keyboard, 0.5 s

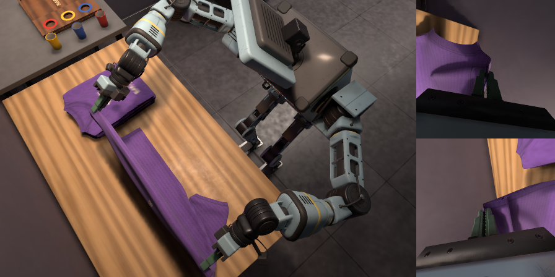R -379 836 511, -66 53 -54, 41 85 34, 3. L 7 835 17, -66 53 -52, -42 -85 -33, 7. Base. Camera 1114, 1 90 43, 100 -1 0

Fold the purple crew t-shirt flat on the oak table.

R> x2
